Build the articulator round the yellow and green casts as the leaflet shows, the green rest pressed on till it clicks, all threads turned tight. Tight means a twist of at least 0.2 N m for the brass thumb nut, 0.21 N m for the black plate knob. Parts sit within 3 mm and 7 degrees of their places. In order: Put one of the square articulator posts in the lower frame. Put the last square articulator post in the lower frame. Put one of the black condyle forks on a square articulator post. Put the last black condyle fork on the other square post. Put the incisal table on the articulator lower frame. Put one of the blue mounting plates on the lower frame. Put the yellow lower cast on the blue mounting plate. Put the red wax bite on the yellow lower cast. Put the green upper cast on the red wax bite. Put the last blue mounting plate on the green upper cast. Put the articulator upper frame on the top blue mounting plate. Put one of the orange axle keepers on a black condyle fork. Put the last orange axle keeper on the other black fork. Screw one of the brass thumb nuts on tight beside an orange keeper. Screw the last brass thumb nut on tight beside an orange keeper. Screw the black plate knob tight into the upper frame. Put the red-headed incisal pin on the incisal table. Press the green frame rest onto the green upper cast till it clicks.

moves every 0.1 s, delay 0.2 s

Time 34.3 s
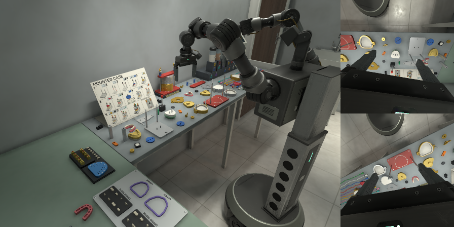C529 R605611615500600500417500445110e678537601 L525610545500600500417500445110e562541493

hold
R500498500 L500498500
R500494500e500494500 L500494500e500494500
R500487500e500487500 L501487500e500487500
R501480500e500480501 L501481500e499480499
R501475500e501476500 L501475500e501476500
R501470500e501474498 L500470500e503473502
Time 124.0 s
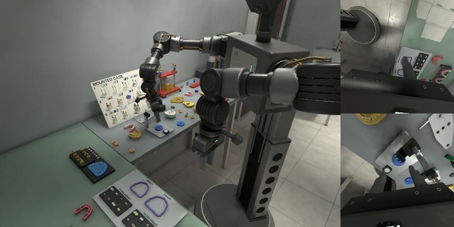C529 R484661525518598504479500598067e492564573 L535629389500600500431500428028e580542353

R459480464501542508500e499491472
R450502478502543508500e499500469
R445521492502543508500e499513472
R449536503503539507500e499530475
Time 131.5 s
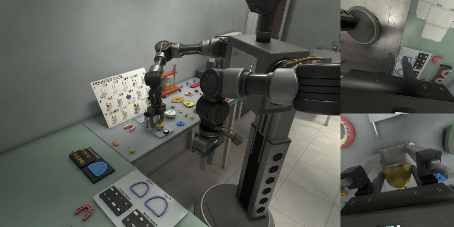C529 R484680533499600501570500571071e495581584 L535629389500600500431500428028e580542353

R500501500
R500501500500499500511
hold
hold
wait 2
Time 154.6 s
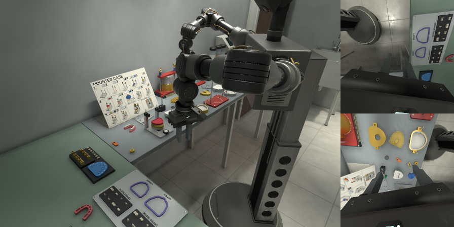C529 R530627603499600500585501448081e570539646 L517628425500600500411500454028e549542377

R506508510
hold
hold
hold
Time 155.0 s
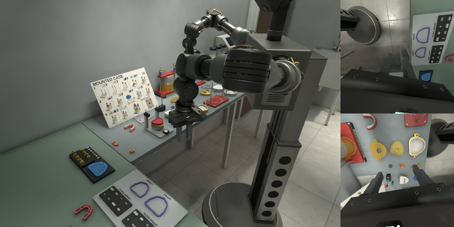C529 R534629609500600500579500439081e575542650 L517629425500600500411500454028e549542377

hold
hold
hold
B500500494
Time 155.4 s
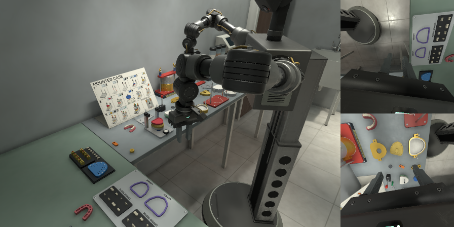C529 R534629609500600500579500439081e575542650 L517628425500600500411500454028e549542377

B500500484
B500500471
L500499502 B500500460
R501501502 L500499503 B500500449
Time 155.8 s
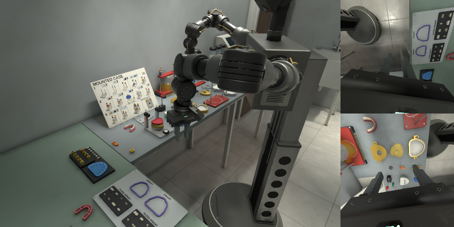C529 R538629612500600500576500436081e581542652 L514629429500600500409500458028e544542380

R501501502 B500500440
R501500501 L500500501 B500500431
L500500501 B500500426
R502499500500501500500 B500500422
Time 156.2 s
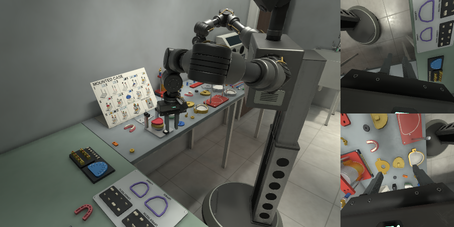C529 R561629629500600500563500422081e606542659 L501629455500600500403500476028e524542397

B500500420
R501500501 B500500419
B500500418
B500500421
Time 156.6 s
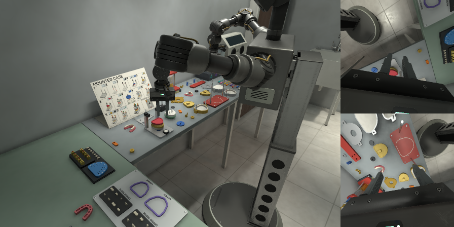C529 R587629641500600500545500411081e642542661 L494629483500600500400500496028e502542425

B500500425
B500500432
B500500440
B500500450
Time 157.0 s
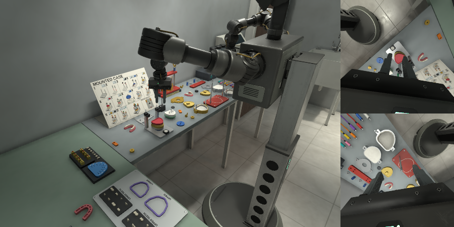C529 R618629648500600500524500403081e675542656 L492629514500600500402500518028e487542456

R499500499 B500500460
R498499499 L499500498 B500500471
B500500484
R498499499500499500500 L499500497
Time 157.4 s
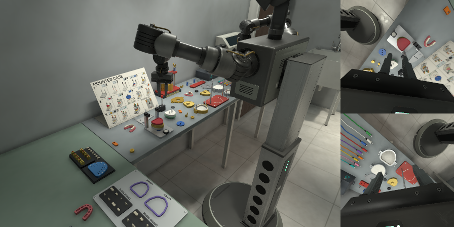C529 R636629649500600500512500401081e693542650 L494628532500600500405500530028e482542474

hold
hold
L500500500
hold
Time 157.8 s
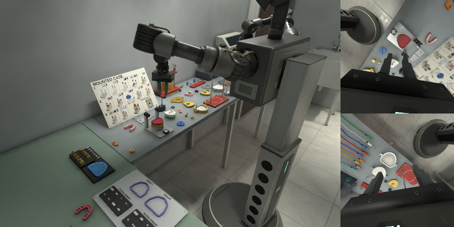C529 R636629649500600500512500401081e694542649 L494629531500600500405500531028e482542475

hold
hold
hold
L501505506500495500540
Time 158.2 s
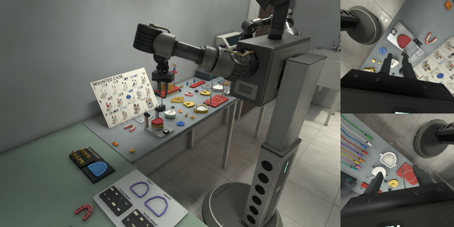C529 R636629649500600500512500401081e694542649 L494628532500600500405500531028e482542475

L503511515500490500540
L507521529500480500540
L510529541500472500540
L512538553500464500540
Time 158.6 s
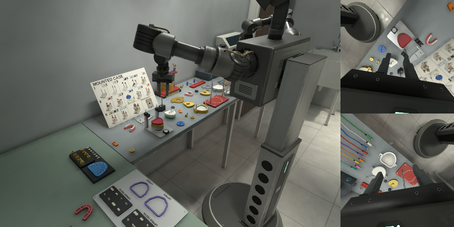C529 R636629649500600500512500401081e694542649 L495632536500600500402500519049e481543481

L513543559500460500529
L514546561501458500500e510530568
L513546558501459500500e514532563
L511545546501466501500
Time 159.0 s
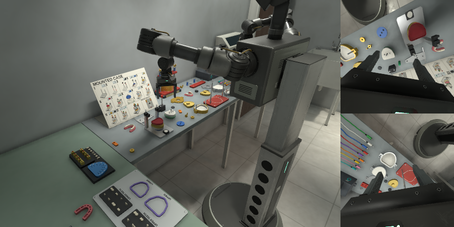C529 R636629649500600500512500401081e694542649 L499648557500600499405500470093e483553505

L508544532501475501500
L504543518501487500500
L501542508
L500535503
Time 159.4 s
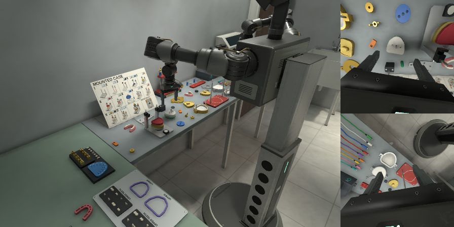C529 R636629649500600500512500401081e694542649 L503667572500600499422500438093e487565521

L499526500
L500513501
L500506500
hold
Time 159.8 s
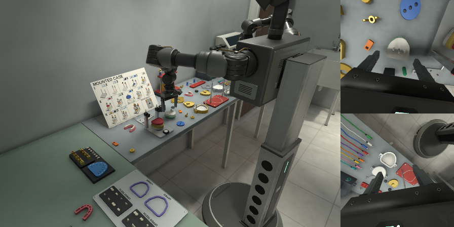C529 R636629649500600500512500401081e694542649 L503675572501600500422500438093e488573523

L500500499
hold
hold
hold
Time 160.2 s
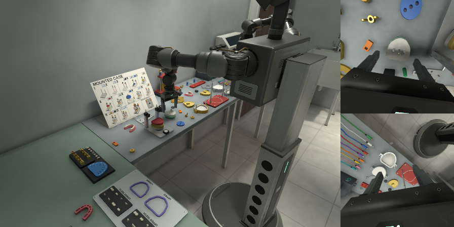C529 R636629649500600500512500401081e694542649 L503676572500600500422500438093e488574523

L500503499500501501500e501499501
L500507498500502501500e501502502
L500514498e502506504
L500519500500501500500e502516502
L500521500e501522498
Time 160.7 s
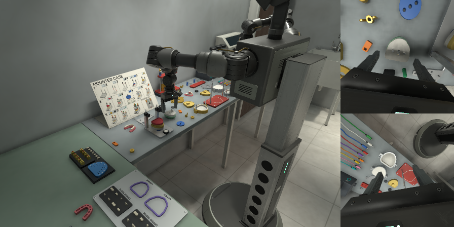C529 R636629649500600500512500401081e694542649 L503677572500600500421500439093e488574523

L500519500e501521498
L499512499
L500505500
hold
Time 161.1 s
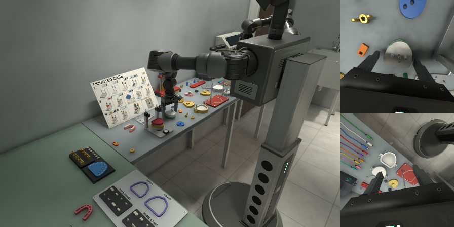C529 R636629649500600500512500401081e694542649 L503685572500600500420500439093e489581523

L501500500500500500460
L500499500500500500460
L500500500500500500460
L500500500500500500460
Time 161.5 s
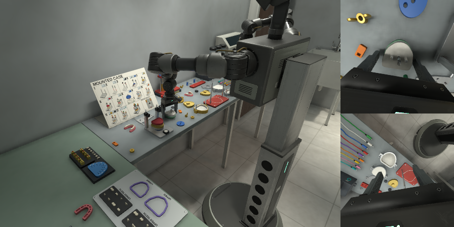C529 R636629649500600500512500401081e694542649 L503685572500600500420500440082e489582523

L500500499500500500490
L500500499500500500490
L500500499500500500490
hold
L500500500
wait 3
L500492500
L500484500
L500469499
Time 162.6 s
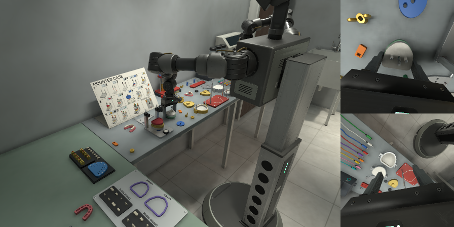C529 R636629649500600500512500401081e694542649 L503685572499600500420500440071e489581523

L501459496
L502451489
L503450479500499499500e489465476
L505450465500497499500
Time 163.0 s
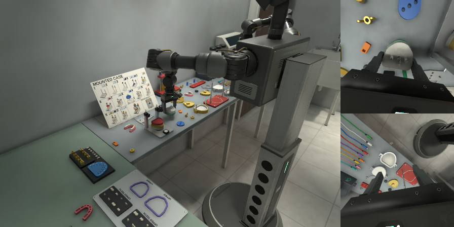C529 R636629649500600500512500401081e694542649 L503673571499600500420500440071e486573520

L504454453499496499500
L498462443499495500500
L487475439499494499500
L472497444499494499500e489499440
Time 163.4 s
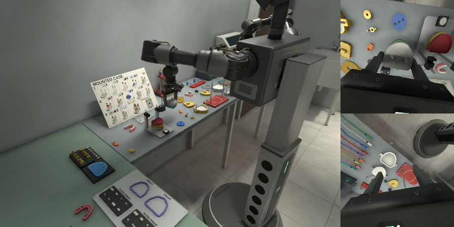C529 R636629649500600500512500401081e694542649 L504655558500600500422500437071e481561504

L460516452499495499500e492510445
L459529464499496500500e495516460
L464531474500497500500e497517470
L477523485
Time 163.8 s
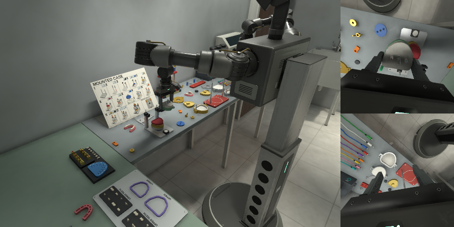C529 R636629649500600500512500401081e694542649 L494655538501600500427500432071e478563483

L488515491500499500500
L496508497
L499506499
L500504501
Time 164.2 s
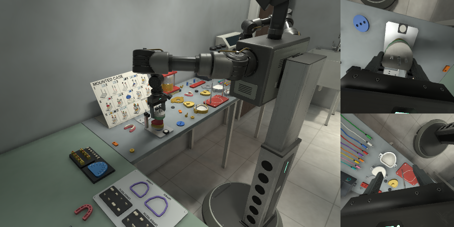C529 R636629649500600500512500401081e694542649 L485664532501600500429500430071e477567479

L500503501
hold
hold
hold
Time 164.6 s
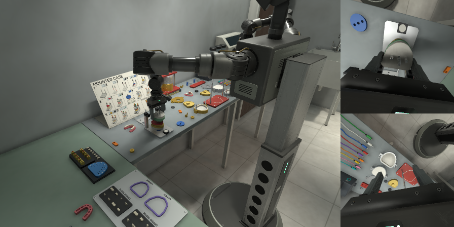C529 R636629649500600500512500401081e694542649 L485666532501600500429500430071e477568479

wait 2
L499501501
L497502502
L496503502499500500500
L497503502
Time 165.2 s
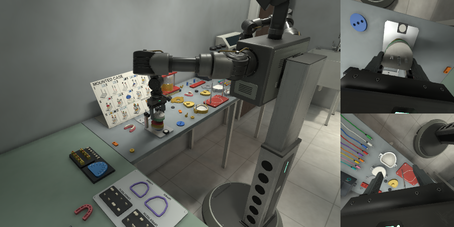C529 R636629649500600500512500401081e694542649 L485666532501600500429500430071e477568479

L498504502
L499505501
L500507500
L500508500
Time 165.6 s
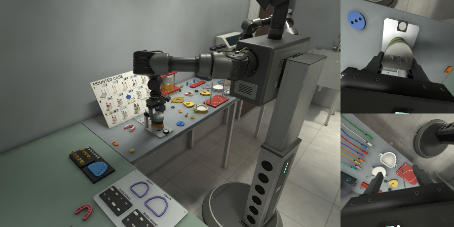C529 R636629649500600500512500401081e694542649 L484668533501600499429500430071e477569481

L500506500
hold
hold
hold
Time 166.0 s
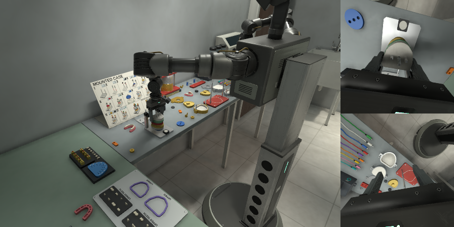C529 R636629649500600500512500401081e694541649 L484670533500600499429500430071e477570481

L500501500
L500501500500500500511
hold
hold
hold
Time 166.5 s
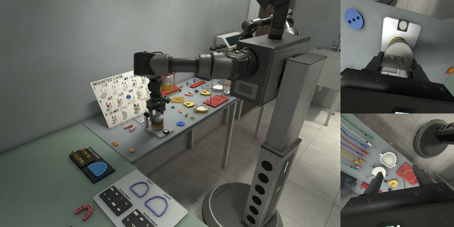C529 R636629649500600500512500401081e694542649 L484670533500600499429500430081e477570481

hold
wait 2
L500492499
L501483500500500499500
L503468501
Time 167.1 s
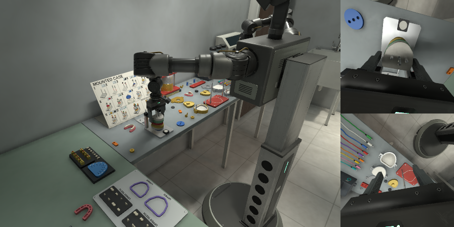C529 R636629649500600500512500401081e694542649 L484669533500600499429499430082e477570481

L507459503500501500500
L520455508500508500500e502474504
L534461513500517500489e503474515
L550479520500527500500e503483530
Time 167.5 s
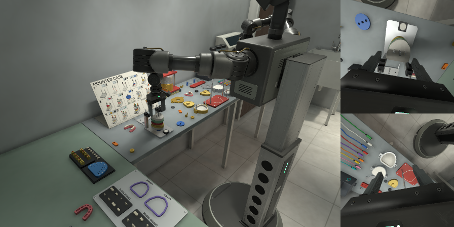C529 R636629649500600500512500401081e694542649 L486656534501600499427500432082e477563480

L558501523500533500500e504496544
L559527523500534500500
L551543520500531500500
L541552516501528499500
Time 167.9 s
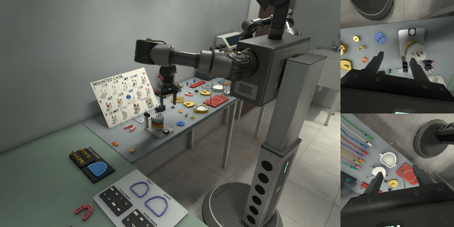C529 R636629649500600500512500401081e694541649 L509656543500600499405499470071e479560494

L531552512501524499500
L520548507501516500500
L511542504e506528516
L505532501e504523507
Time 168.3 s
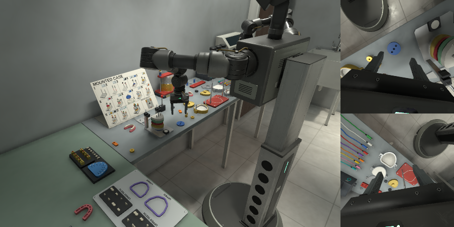C529 R636629649500600500512500401081e694542649 L519673547500600500400500496071e482575509

L502523500e504516505
L501512500
L500505500
L500501500
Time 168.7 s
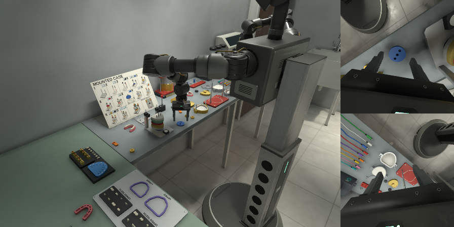C529 R636629649500600500512500401081e694542649 L521683548500600500400500497071e483581512

hold
hold
L500506500
L499512500
L499516500
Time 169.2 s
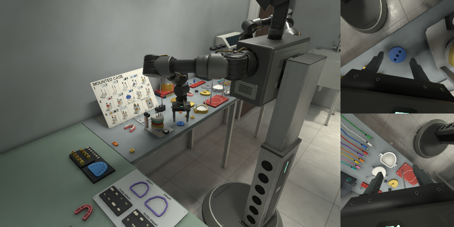C529 R636629649500600500512500401081e694542649 L521683548500600500400500497071e483582511

L499513500500501500500
L500508500
hold
hold
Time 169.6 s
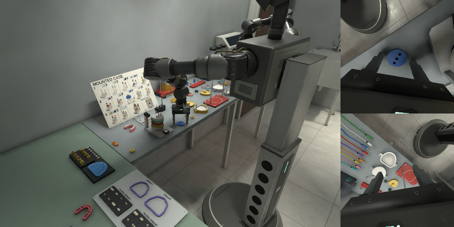C529 R636629649500600500512500401081e694542649 L520688548500600500400500498071e484586512

L500500500500500500460
L500500500500500500460
L500500500500500500460
L500500500500500500460
L500500500500500500490
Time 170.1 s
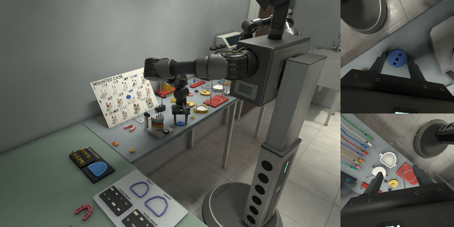C529 R636629649500600500512500401081e694542649 L520688548500600500400500498051e484586512

L500500500500500500490
L500500500500500500490
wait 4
L500492500
L500483500
L499469500
L497460497
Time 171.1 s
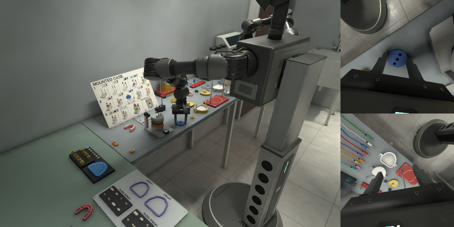C529 R636629649500600500512500401081e694542649 L520686548500600500400500498051e484584511

L488453494500505500500e492461485
L477451488499510500500
L464454480499517500500
L454457475499521499500
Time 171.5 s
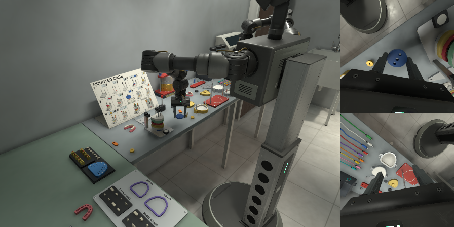C529 R636629649500600500512500401081e694542649 L516669546500600500400500504051e481571506

L447459472499524500500
L447462472500524500500
L453474475500522500500
L460486479499520500500e500492466
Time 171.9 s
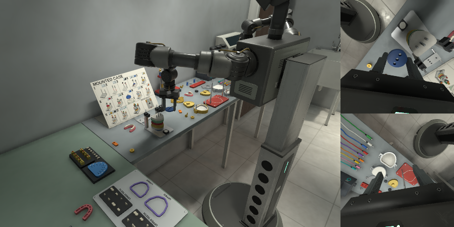C529 R636629649500600500512500401081e694542649 L498654536500600500405500532051e478560485

L474498487499513501500e500497482
L486505494e500499493
L496508498e500504501
L499508500e500503503
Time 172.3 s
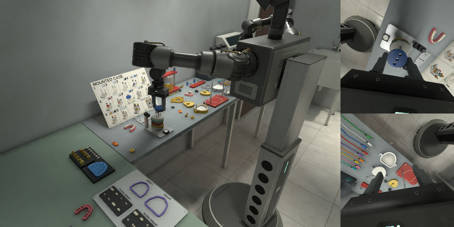C529 R636629649500600500512500401081e694542649 L487651530500600499413500549051e478558475

L501505500e500502502
Le500502501
hold
L500500500
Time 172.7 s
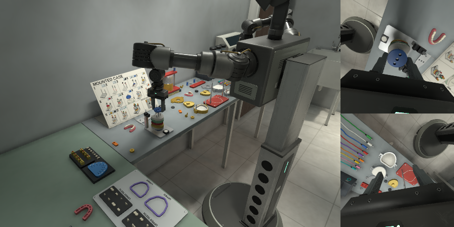C529 R636629649500600500512500401081e694542649 L487653530500600499413500549051e478559476

hold
hold
L500503500
L500506501
L500510500
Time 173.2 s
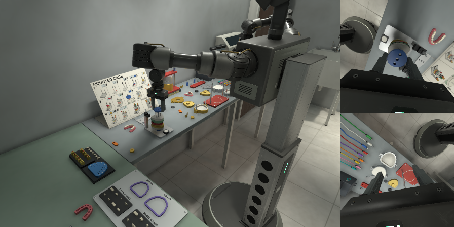C529 R636629649500600500512500401081e694542649 L486654530500600499413500549051e478560476

L500512500
L500517500
L501520500
L501519500
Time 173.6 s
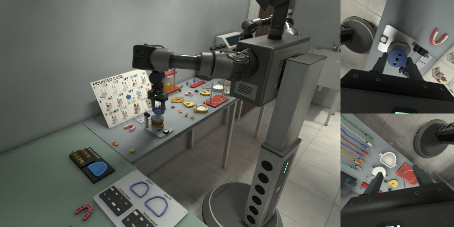C529 R636629649500600500512500401081e694542649 L486658530500600499413500549051e478562477

L500514500501500500500
hold
L500503499
hold
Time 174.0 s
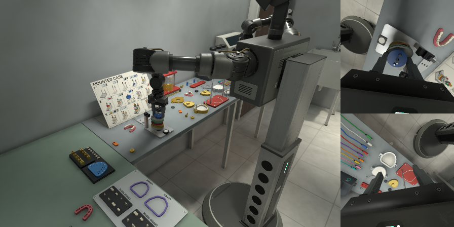C529 R636629649500600500512500401081e694542649 L487663530500600500413500549051e477566478

hold
L500502499
L500501499500500500511
hold
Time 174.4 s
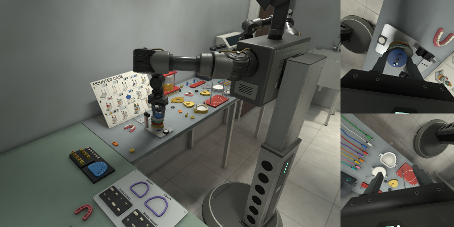C529 R636629649500600500512500401081e694542649 L487663530500600500413500549051e477566478

hold
hold
hold
hold
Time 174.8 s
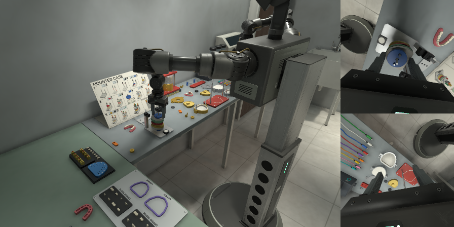C529 R636629649500600500512500401081e694542649 L487663530500600500413500549062e477566477

L499493501
L497484504499501499500
L489471515500504500500
L479466527500508500510e503476520
L467468541500511500500
L459478552500513500500
